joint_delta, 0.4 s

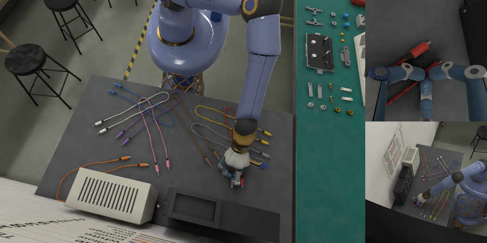R joints -58 61 -25 93 46 2 55, 573 341 6, 54 10 -83, 56 -78 27, 7, tips 0 -11 133, 12 7 132, -8 5 133. Torso joints 573. Base. Camera 727 165 809, -39 -7 -92, -22 98 2

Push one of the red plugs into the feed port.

R491488481500499533502493t500505497i493496497m505497495
